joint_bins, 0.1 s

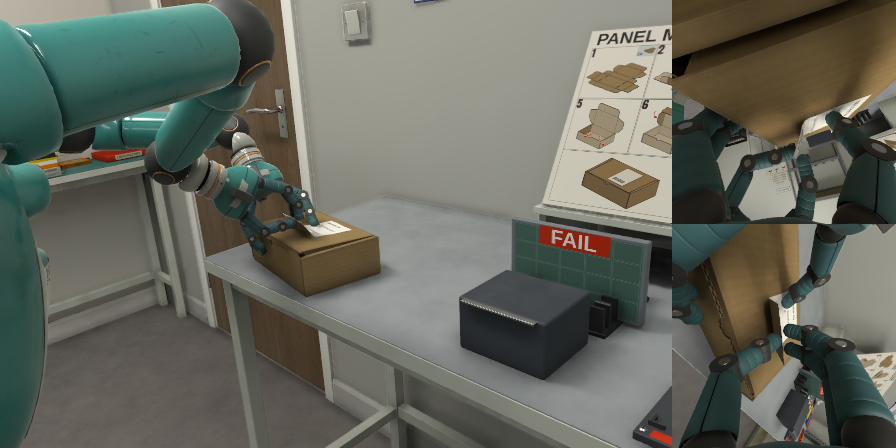R joints 116 17 -107 92 48 -84 127, 563 45 913, 80 -19 -57, 56 -14 82, 2, tips 0 -11 145, 12 8 145, -12 7 145. L joints 80 50 -64 72 -65 62 -1, 574 86 871, -1 -64 -77, 89 -37 29, 92, tips 0 56 145, 12 -53 146, -12 -53 146. Torso joints 452. Base. Camera 28 -726 1192, 60 74 -31, 75 -65 -9

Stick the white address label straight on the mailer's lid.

128 128 128 127 128 128 128 34 128 121 128 128 135 128 128 134 128 128 128 128 128 128 128 128 156 128 128 128 128 128 128 128 128 128 128 128 128 128
